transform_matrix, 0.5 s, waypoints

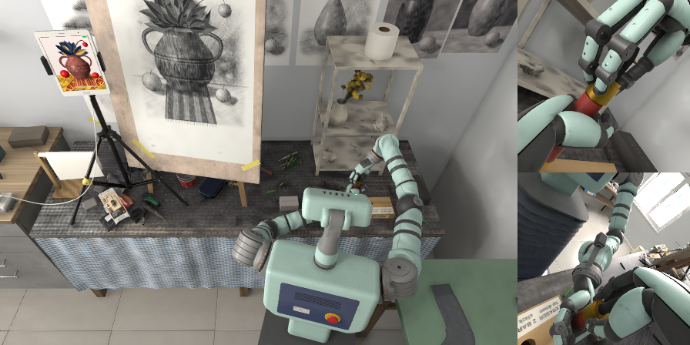R 581 -105 201, -2 2 -100, -58 82 2, 20, tips 12 23 104, 21 55 106, 5 55 105. L 588 -155 143, 24 -97 -9, -97 -25 4, 0, tips 29 -55 86, 17 -33 55, 5 -33 54. Base. Camera -495 66 1382, 64 16 -75, 25 -97 0
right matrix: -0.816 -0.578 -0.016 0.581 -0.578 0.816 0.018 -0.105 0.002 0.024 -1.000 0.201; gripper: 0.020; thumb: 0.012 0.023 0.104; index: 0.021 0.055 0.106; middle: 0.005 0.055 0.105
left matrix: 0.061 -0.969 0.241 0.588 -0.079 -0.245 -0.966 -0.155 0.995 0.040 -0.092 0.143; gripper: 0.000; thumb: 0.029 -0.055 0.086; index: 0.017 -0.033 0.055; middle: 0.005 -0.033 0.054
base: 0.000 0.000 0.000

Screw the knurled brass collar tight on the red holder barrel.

right matrix: -0.946 0.324 -0.017 0.580 0.323 0.946 0.034 -0.107 0.027 0.026 -0.999 0.201; gripper: 0.004; thumb: 0.015 0.047 0.095; index: 0.018 0.042 0.101; middle: 0.005 0.043 0.100
left matrix: 0.063 -0.969 0.240 0.588 -0.082 -0.245 -0.966 -0.156 0.995 0.041 -0.095 0.143; index: 0.018 -0.041 0.048; middle: 0.006 -0.042 0.049
